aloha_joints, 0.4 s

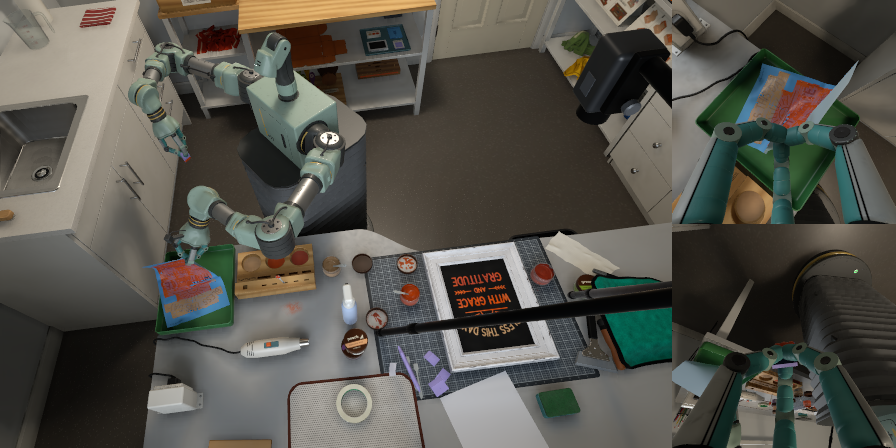R joints 102 70 -87 124 -97 101 48, 369 -262 198, -3 34 -94, -91 38 17, 1, tips 0 -8 146, 7 1 146, -9 7 147. L joints 100 33 -100 114 -150 96 2, 578 128 163, 59 3 -81, 47 -83 30, 0, tips 0 7 132, 8 0 132, -4 -5 132. Torso joints 264. Base. Camera 542 931 1280, -30 -44 -84, -76 65 -7
[1.747, 0.569, -1.747, 1.993, -2.613, 1.675, 0.027, 0.00, 0.000, 0.007, 0.132, 0.008, 0.000, 0.132, -0.004, -0.005, 0.132, 1.774, 1.217, -1.516, 2.159, -1.698, 1.764, 0.846, 0.01, 0.000, -0.008, 0.146, 0.007, 0.001, 0.146, -0.009, 0.007, 0.147, 0.264, 0.000, 0.000, 0.000]

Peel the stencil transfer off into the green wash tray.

[1.796, 0.669, -1.716, 1.940, -2.592, 1.551, -0.123, 0.03, 0.000, -0.006, 0.122, -0.011, 0.007, 0.117, 0.011, 0.007, 0.116, 1.774, 1.217, -1.516, 2.158, -1.698, 1.765, 0.845, 0.00, 0.000, 0.003, 0.141, -0.008, -0.005, 0.137, 0.006, -0.004, 0.137, 0.264, 0.000, 0.000, 0.000]
